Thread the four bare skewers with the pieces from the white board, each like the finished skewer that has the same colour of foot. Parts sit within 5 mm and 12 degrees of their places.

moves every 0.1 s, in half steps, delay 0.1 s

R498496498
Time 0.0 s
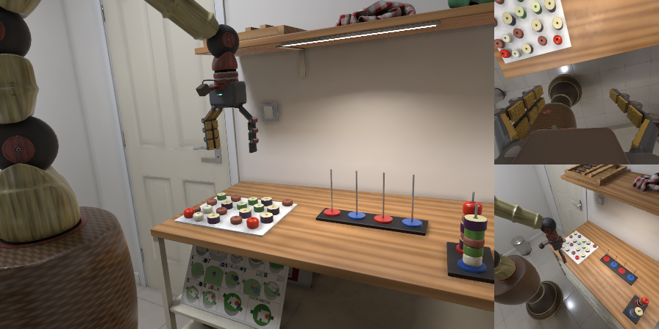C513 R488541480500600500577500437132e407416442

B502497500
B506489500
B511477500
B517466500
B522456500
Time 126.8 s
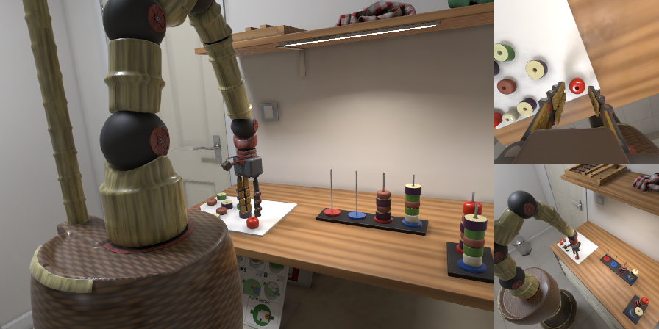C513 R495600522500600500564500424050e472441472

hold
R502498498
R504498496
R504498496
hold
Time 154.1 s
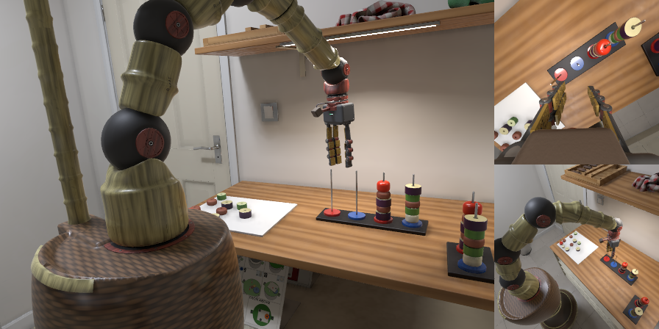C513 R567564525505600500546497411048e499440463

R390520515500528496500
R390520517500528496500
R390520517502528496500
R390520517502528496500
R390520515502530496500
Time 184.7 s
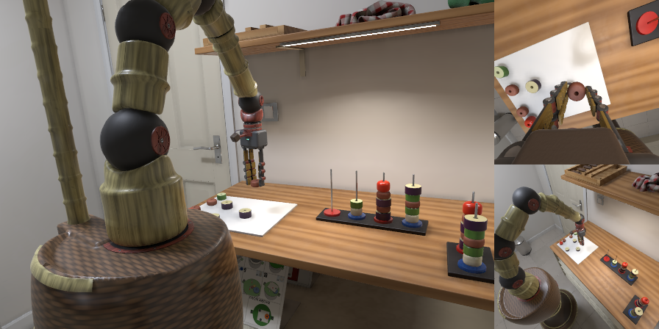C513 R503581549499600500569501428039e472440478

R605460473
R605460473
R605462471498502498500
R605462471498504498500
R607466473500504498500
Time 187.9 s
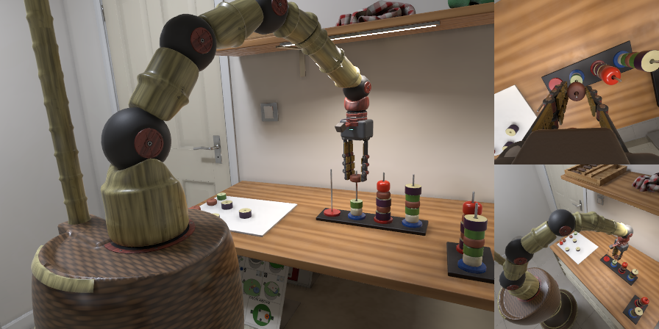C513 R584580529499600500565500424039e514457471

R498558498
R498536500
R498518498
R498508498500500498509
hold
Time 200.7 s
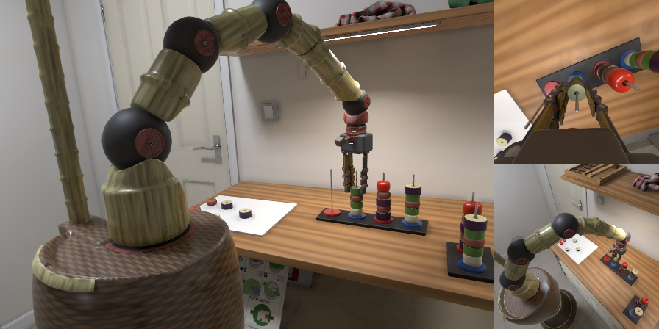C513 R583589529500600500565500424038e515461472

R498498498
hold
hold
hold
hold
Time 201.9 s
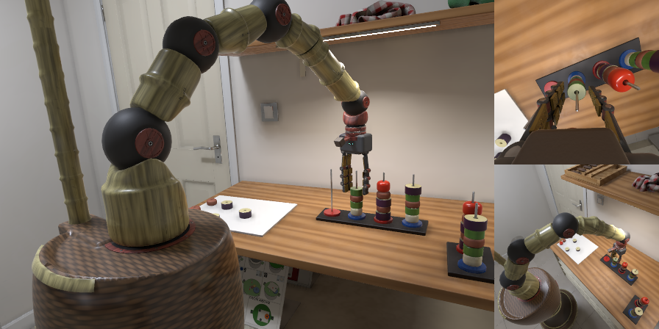C513 R583588529500600500565500424054e515460472

R496406498
R488392500
R474398503
R442432511
R412472516500500502500
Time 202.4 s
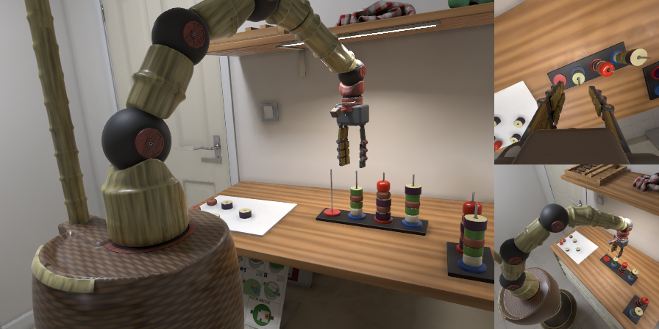C513 R580564530501600500565500424054e508448467

R394506519
R394522521
R394532519
R396536517
R398536517
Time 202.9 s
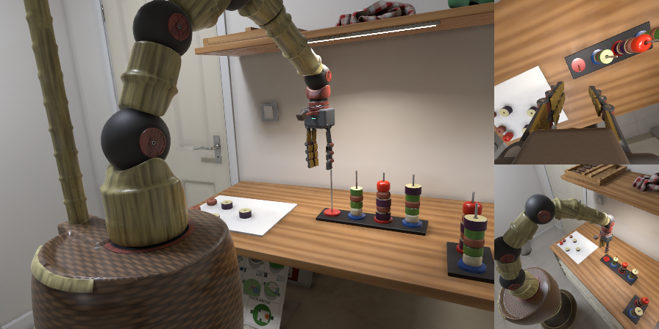C513 R553568535501600500565500424054e495441468

R400536517
R400538517
R400538519
R398540517
R400538517
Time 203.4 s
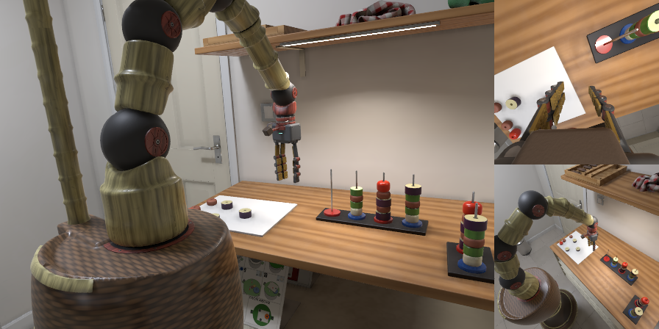C513 R526579541501600500565499424054e484440473

R400536517
R400538517
R402542516
R406546514
R420548512
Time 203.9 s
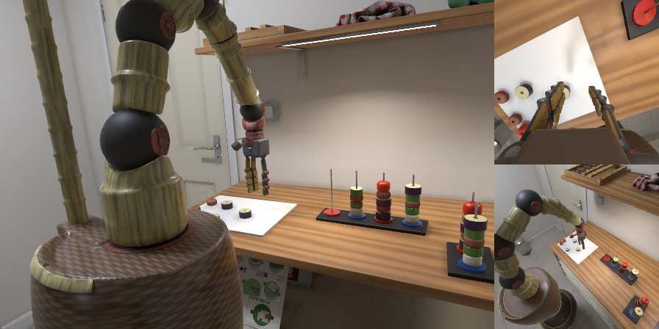C513 R500590547501600500565499424054e474443479

R438550510
R462544505
R482532500
R496516498
hold
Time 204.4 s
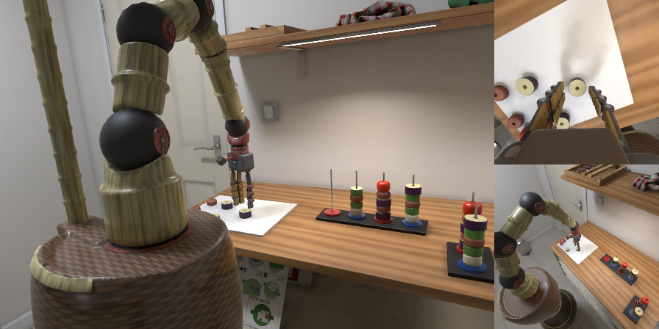C513 R488602549500600500565499424054e469449487

hold
hold
hold
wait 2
R502496496
hold
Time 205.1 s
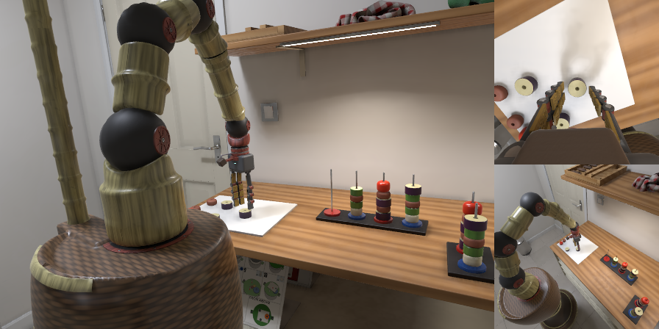C513 R488602549500600500565500424054e469450487

hold
hold
R500514496
R500530494500500500492
R500536494
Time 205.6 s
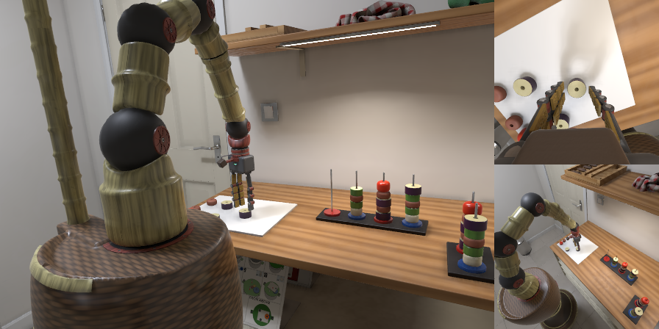C513 R489605548500600500565500424054e469450487

R500528498
R500516498
hold
hold
hold
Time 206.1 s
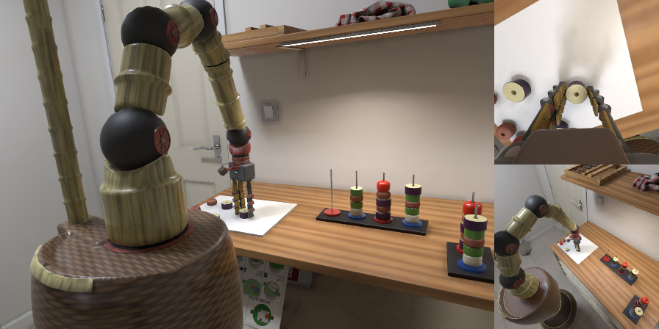C513 R489610549500600500565500424046e470454490

hold
hold
hold
R500496496500500500497
hold
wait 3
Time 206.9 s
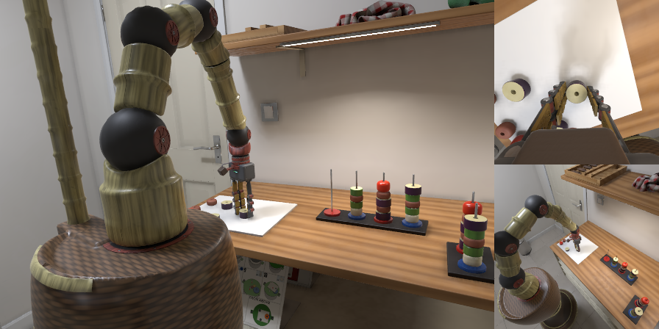C513 R489610548500600500565500424044e470454490

hold
R500478498
R506456496
R526430493
R550418487
R574416484
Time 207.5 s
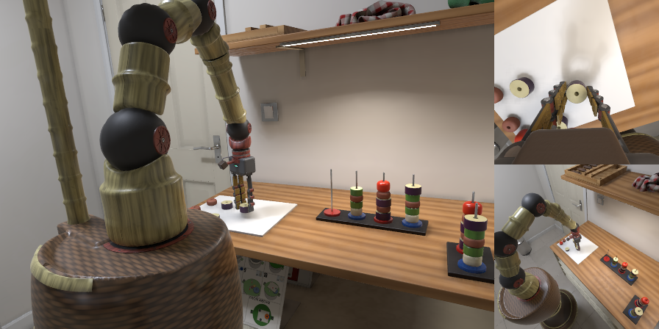C513 R490603548500600500565500424044e470449486

R586424482
R594430482
R596434482
R595436478
R595438478
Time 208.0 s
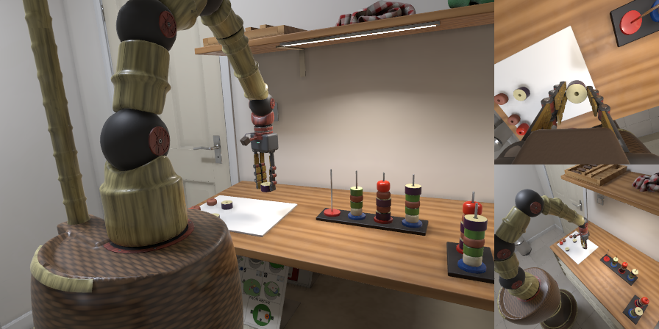C513 R512583544500600500565501424044e478441476

R599442477
R601448477
R605456477
R607462477
R609470477
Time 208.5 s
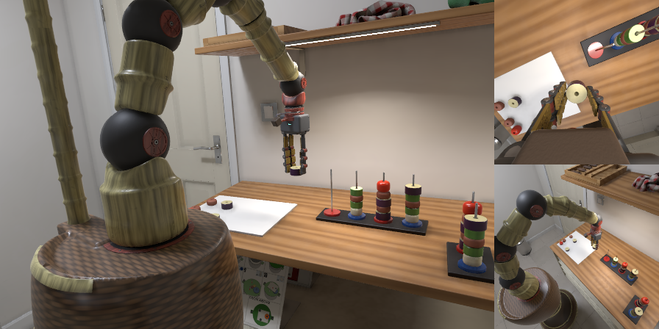C513 R539570538499600500565501424044e487438469

R611476477
R611484475
R609490475
R601494477
R590496482
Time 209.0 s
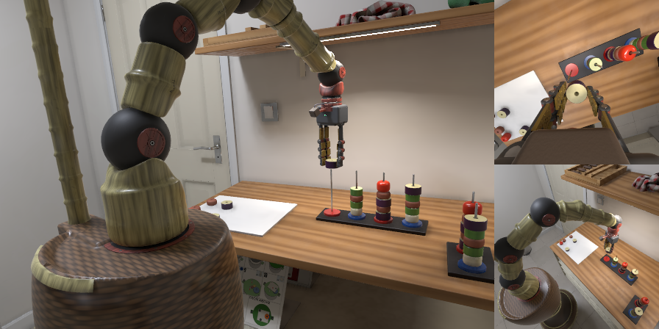C513 R568565532499600500565501424044e502444468

R566498486
R542496489
R520494493
hold
hold
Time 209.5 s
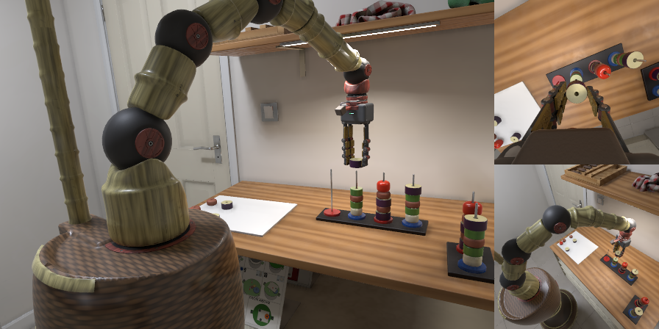C513 R584565529499600500565501424044e510450467

R496498500
hold
hold
hold
R496496500
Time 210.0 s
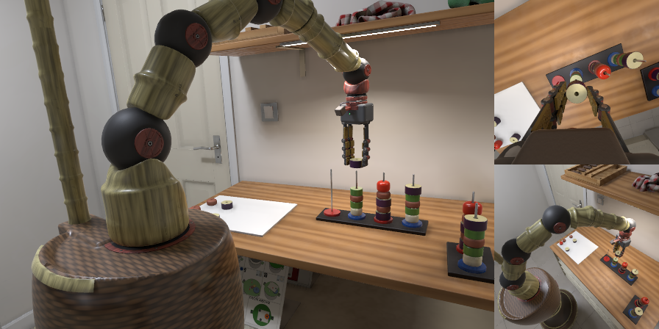C513 R584565529500600500565500424044e510450468

hold
hold
hold
R498508496
R498522496
R498532496
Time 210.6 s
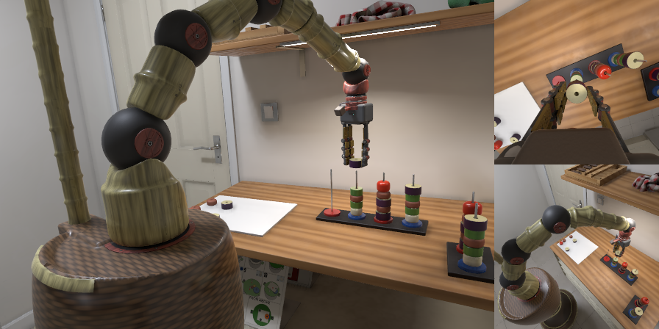C513 R584566529500600500565500424044e510450468

R498536500
R498550498
R498560498
R498554498
R500536500
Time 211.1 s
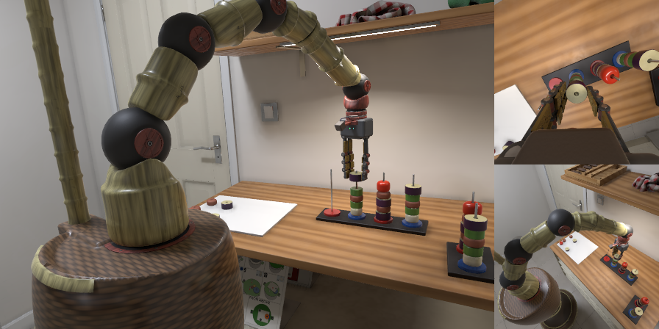C513 R583579529499600500565500424044e513456470

R496518498
R496506498502500498510
hold
R498500498500500500500
hold
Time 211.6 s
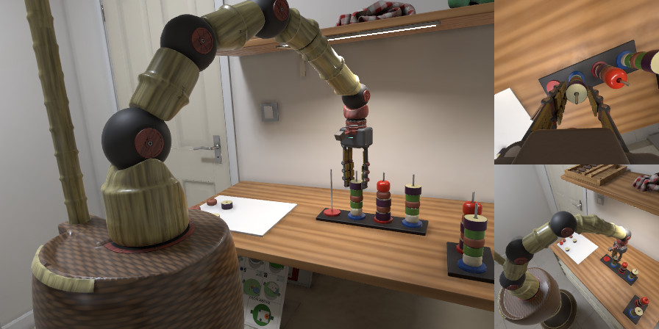C513 R583584529501600501565500424044e514458471

hold
hold
hold
hold
hold
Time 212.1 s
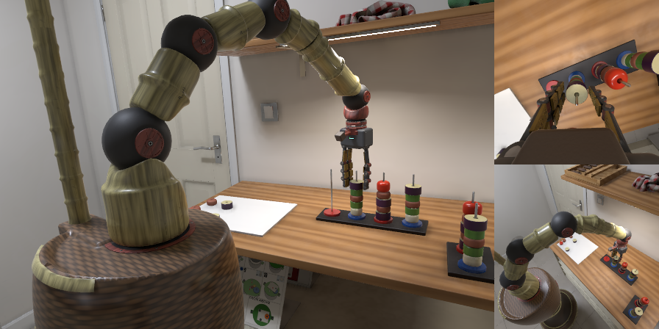C513 R584584529500600500565500424054e514458471

R498496498
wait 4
R498496498
hold
hold
R498476498
R498454498
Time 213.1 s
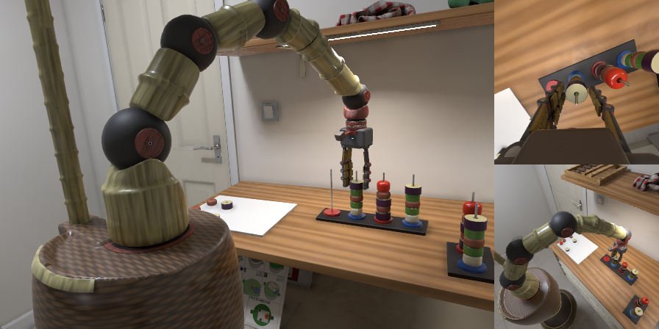C513 R583584529500600500565500424054e514458471

R496422498
R488406500
R462406511
R433430522502498500500
R407468532502494498500
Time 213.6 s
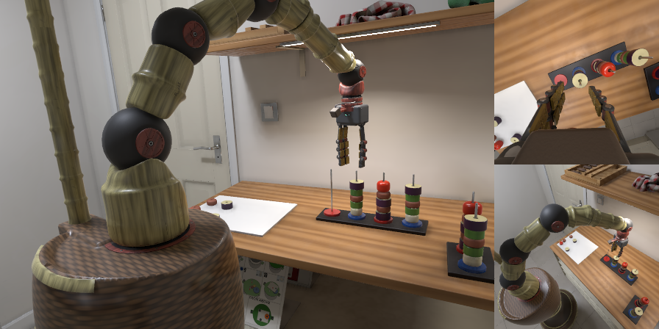C513 R579564530500600501565500424054e508448467

R397498539504492496500
R393518539504492496500
R395524537504492498500
R395526537506490498500
R397528535506490498500
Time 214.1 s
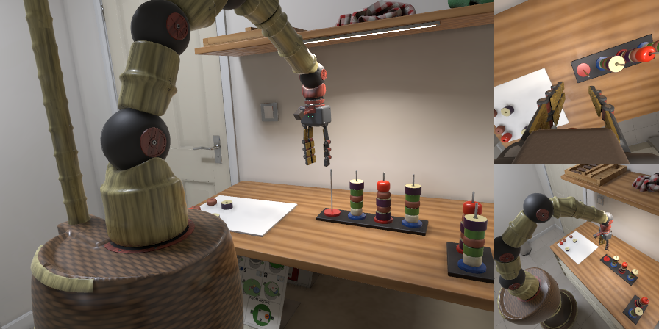C513 R552566541504600504570500429054e493440469

R397528535508490496500
R397528535508490496500
R397530535506490496500
R399530537506490498500
R399530535508490498500
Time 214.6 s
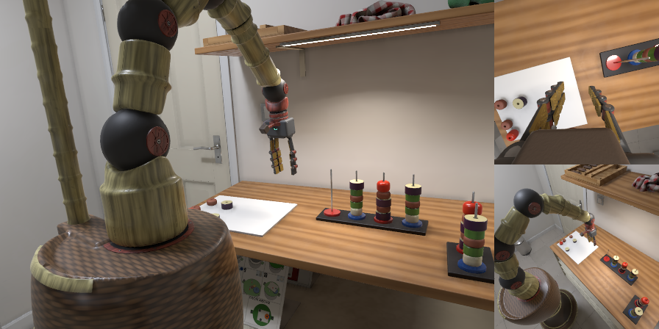C513 R525575552508599510576500435054e480439473

R399528535508488496500
R397528535508488496500
R397530535506490498500
R399530535506490498500
R399532535506490498500
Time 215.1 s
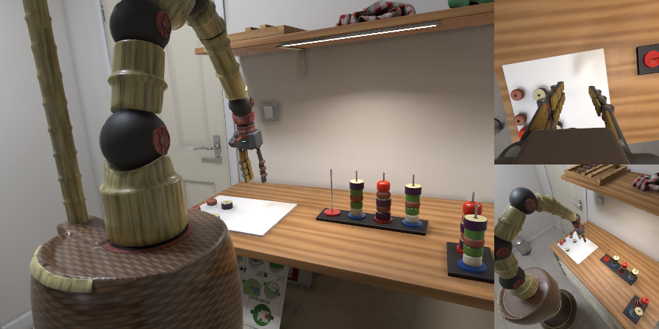C513 R498583562511598516582500443054e468441478

R399534535508492498500
R403536534506492498500
R413542528506492498500
R431544524504494498500
R456542513504496500500
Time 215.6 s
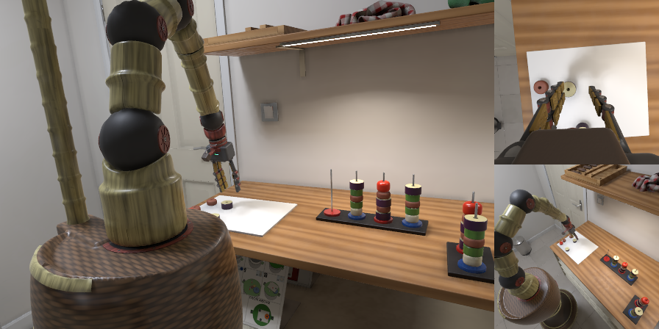C513 R473595571513597521586499449054e456447487

R480532505
R496516498
hold
hold
R500498496
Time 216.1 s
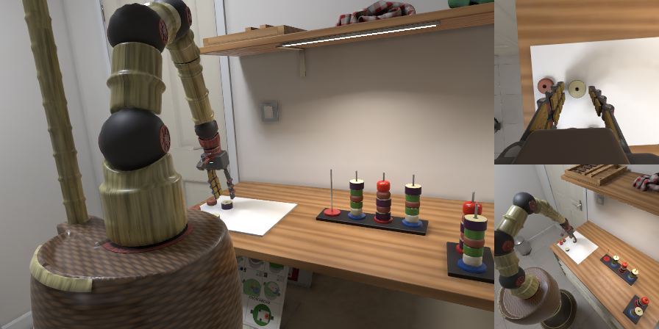C513 R469601573513597523587500450054e454452491

hold
hold
R502496498
R504496496
hold
hold
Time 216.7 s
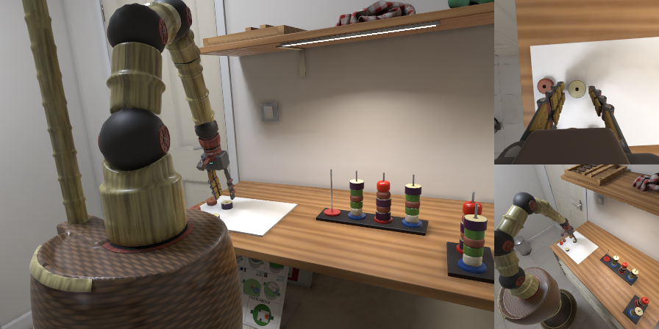C513 R469601573513597523587500450054e454452491

hold
R500514498
R502530498500500500493
R502538496
R502530498
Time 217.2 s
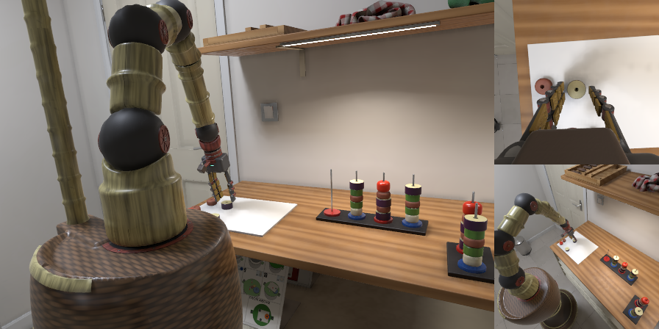C513 R469605573513597522587500450054e454454492

R500516496
hold
hold
R500496496
hold
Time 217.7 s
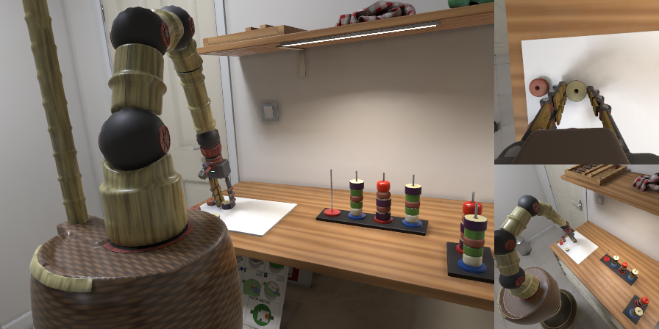C513 R469609573513597522587500450047e454457494

hold
R500496498500500500497
hold
hold
hold
hold
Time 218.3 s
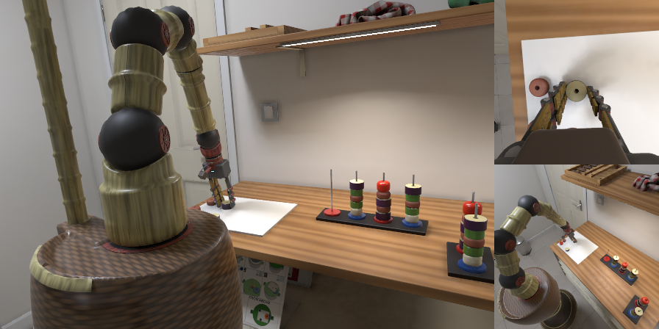C513 R469609573513597522587500450044e454457494

hold
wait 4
R502476496
R506454494
R530432487
R557426477
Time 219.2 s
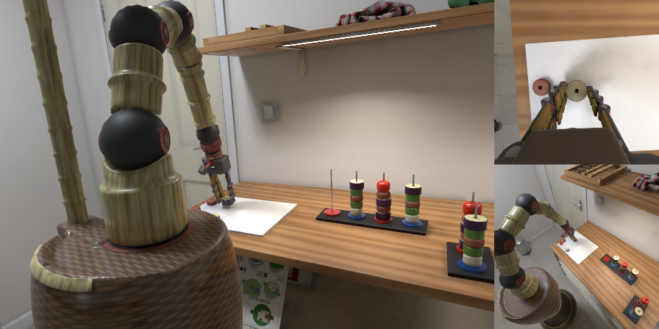C513 R470603573513597522587500450044e454454492

R581428472
R595440466
R601450463
R601454461
R601454463
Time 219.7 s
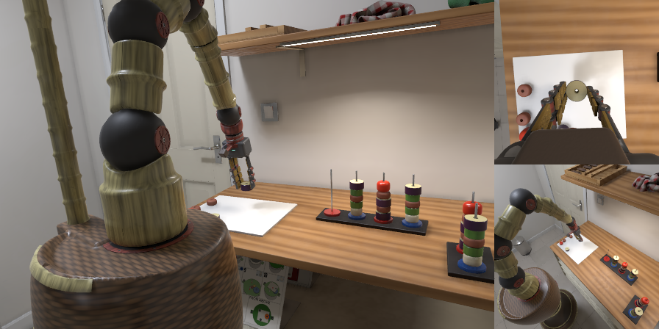C513 R493588564512597523587501450044e464443481

R601454461
R603454461
R603454461
R603454463
R603454463
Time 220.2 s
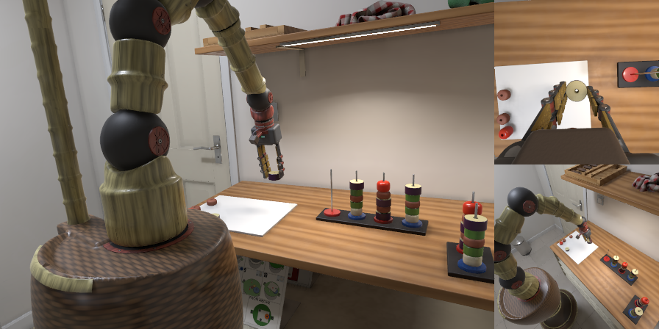C513 R520577555512597523587501450044e475437472

R603456461
R603460459
R605462461
R605466463
R597474464
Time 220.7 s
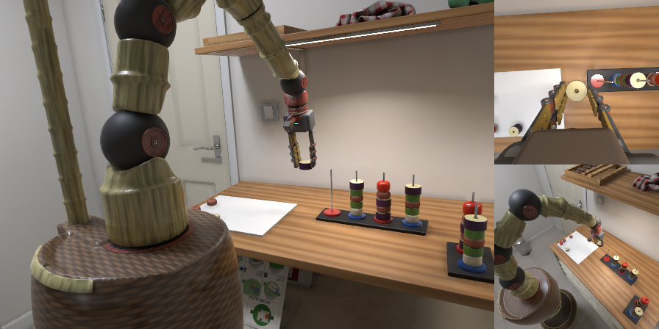C513 R547566545512597523587501450044e485435464

R585484466
R565488474
R544492483
R520494489
hold
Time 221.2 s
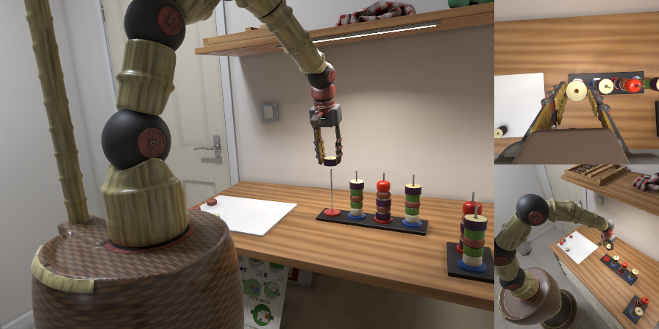C513 R565564539512597523587501450044e493437461

R498498498500500498500
hold
hold
hold
R498508498
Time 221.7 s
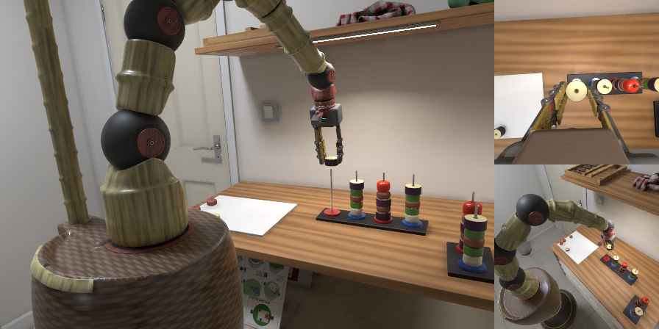C513 R565564538513597523587500450044e494437461

R496522498
R496534498
R498540498
R500560498
R500580498
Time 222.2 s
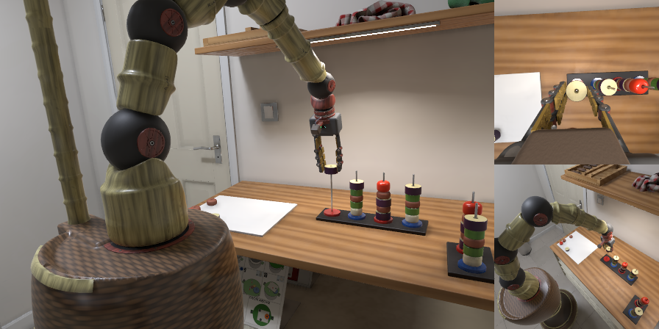C513 R565572539513597523587500450044e496440463

R498598496
R498600498
R498596498
R500584496
R500562496
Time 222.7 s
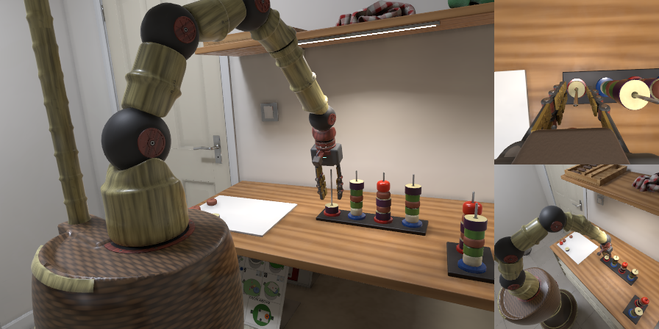C513 R565598539512597522587500450044e503453471

R498540496
R500524496
R500512498500500498508
R500498500
hold
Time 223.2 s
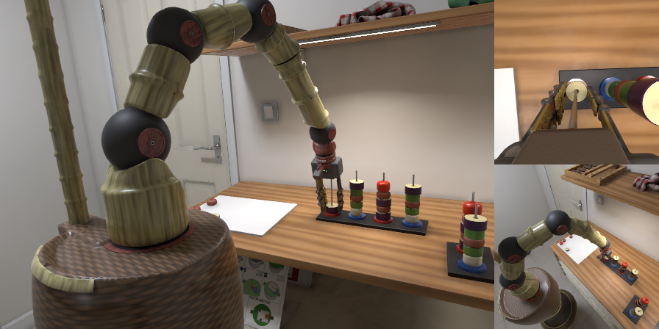C513 R565607539513597523587500450044e506460474

hold
hold
hold
hold
hold
R500478498
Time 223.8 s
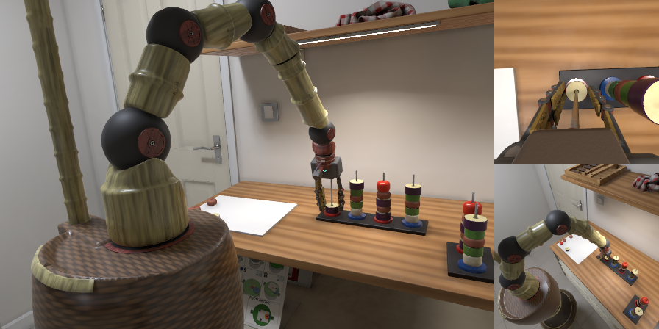C513 R564606539513597523587500450052e506459474

R500456498
R500424498
R498406496
R500390498
R498388498
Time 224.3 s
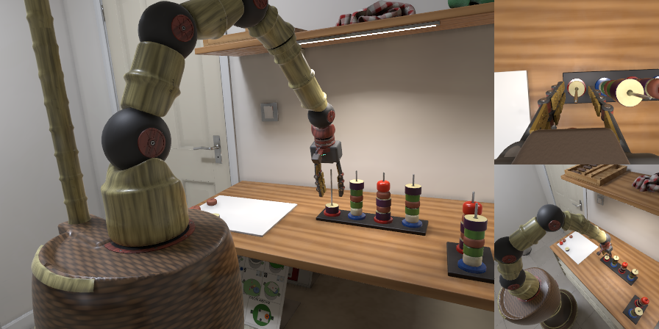C513 R565590538514596523587500450052e502451470

R500386498
R500388498
R500386498
R498386498
R496384500
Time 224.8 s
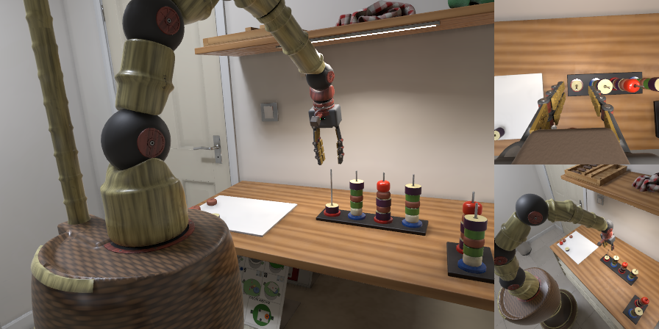C513 R564561538514596523587500450052e493437461

R488390502498500502500
R462410513
R433440526496500502500
R409480536494500504500
R401512541
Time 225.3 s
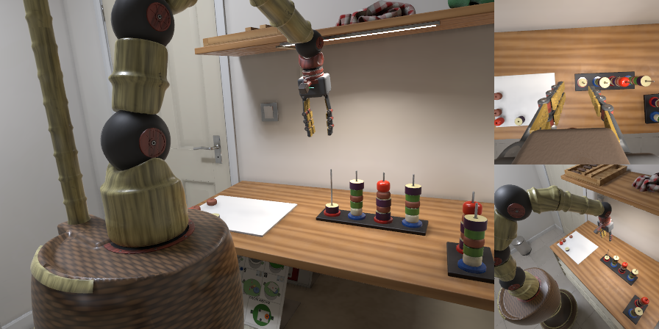C513 R555539542513597521587500450052e483428456

R403534540496500504500
R405540536496500504500
R407544534494500504500
R409546532494500504500
R411548534496500504500
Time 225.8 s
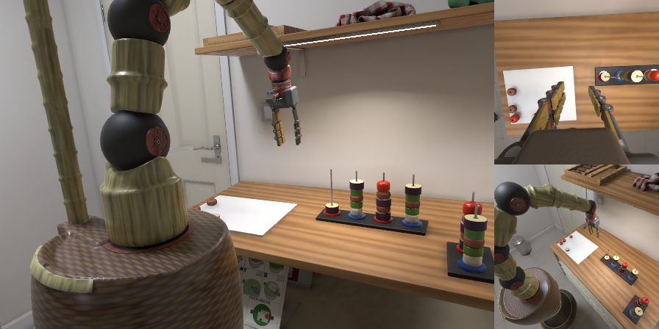C513 R530549554510598516587499450052e476429462

R411550534496500504500
R411550532494498504500
R411550534496500506500
R409550534496500506500
R409548534496500504500
